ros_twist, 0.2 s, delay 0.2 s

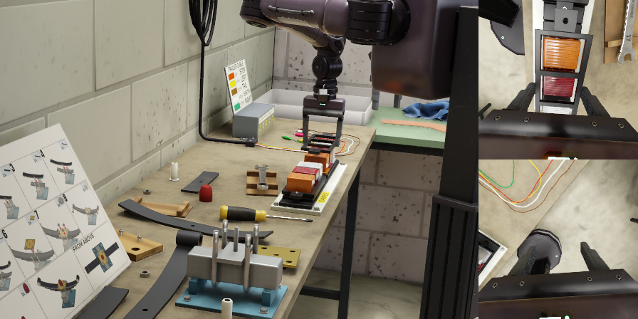R 393 -358 167, 0 0 -100, -23 -97 0, 79. L 370 -22 105, 0 0 -100, 87 50 0, 80. Base. Camera -994 1698 609, 68 -69 -25, -71 -71 5

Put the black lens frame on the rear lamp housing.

right_twist: {linear: {x: 0.000, y: 0.000, z: 0.000}, angular: {x: 0.00, y: 0.00, z: 0.00}}
right_gripper: {position: 0.079}
left_twist: {linear: {x: 0.008, y: 0.005, z: -0.026}, angular: {x: -0.12, y: 0.15, z: 0.04}}
left_gripper: {position: 0.077}
cmd_vel: {linear: {x: 0.000, y: 0.000}, angular: {z: 0.00}}
